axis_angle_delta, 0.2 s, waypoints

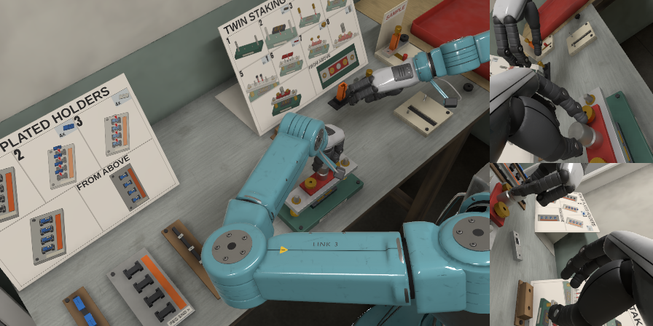R 476 -89 172, 51 18 -84, 32 87 38, 33, tips 15 23 124, 24 71 125, 6 71 125. L 413 89 141, 0 0 -100, -27 96 0, 5, tips 3 -31 124, 26 -57 126, 7 -45 69. Base. Camera 29 614 1006, 46 -37 -81, -64 -77 -2

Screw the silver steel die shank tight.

right position: 0.0 0.0 0.0; thumb: 0.0 0.0 0.0; index: 0.1 0.0 0.0; middle: -0.1 0.1 0.0
left position: 0.0 0.0 0.0; rotation: -0.15 -0.21 -0.97 0.1; gripper: 0.3; thumb: -0.5 0.0 0.0; index: 0.5 -0.1 0.0; middle: 0.0 0.0 -0.1
base: 0.0 0.0 0.0
